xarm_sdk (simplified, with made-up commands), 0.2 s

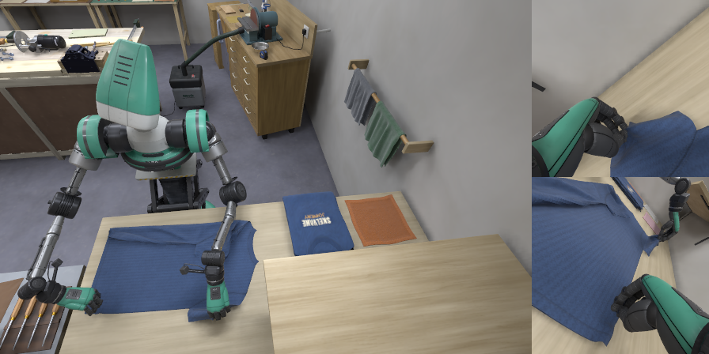R 587 -234 42, 12 -1 -99, 1 100 -1, 0, tips 15 52 119, 24 51 124, 4 51 123, -13 49 122, -28 50 109. L 673 229 73, 8 1 -100, -100 0 -8, 0, tips 18 -47 121, 22 -60 126, 4 -53 123, -13 -52 122, -27 -54 109. Base. Camera 929 358 1126, -63 10 -77, 13 99 2
right.set_servo_cartesian([586.7, -233.9, 41.5, -179.5, 7.0, 179.6])
right.set_gripper_position(0)
right.move_thumb(15.2, 52.4, 118.9)
right.move_index(24.0, 50.7, 124.0)
right.move_middle(4.4, 50.7, 123.4)
right.move_ring(-12.5, 48.5, 122.0)
right.move_little(-27.5, 50.4, 109.4)
left.set_servo_cartesian([673.1, 229.2, 73.2, -175.3, 0.3, -90.1])
left.set_gripper_position(0)
left.move_thumb(18.0, -46.8, 120.5)
left.move_index(22.0, -59.7, 126.0)
left.move_middle(3.8, -52.6, 123.2)
left.move_ring(-12.8, -52.4, 121.9)
left.move_little(-27.3, -54.4, 109.4)
base.move(0.0, 0.0, 0.0)

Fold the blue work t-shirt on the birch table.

right.set_servo_cartesian([585.7, -234.3, 42.2, -179.5, 7.7, 179.7])
right.move_thumb(18.9, 66.0, 111.2)
right.move_index(20.3, 39.1, 118.5)
right.move_middle(4.8, 46.1, 121.0)
right.move_ring(-12.5, 50.5, 122.0)
right.move_little(-27.5, 53.4, 109.4)
left.set_servo_cartesian([669.1, 228.8, 77.7, -175.5, 0.3, -90.2])
left.move_thumb(19.0, -64.9, 111.5)
left.move_index(20.1, -40.8, 118.9)
left.move_middle(4.0, -49.0, 121.3)
left.move_ring(-12.8, -51.7, 121.9)
left.move_little(-27.3, -54.3, 109.4)
base.move(0.2, 0.0, 0.0)
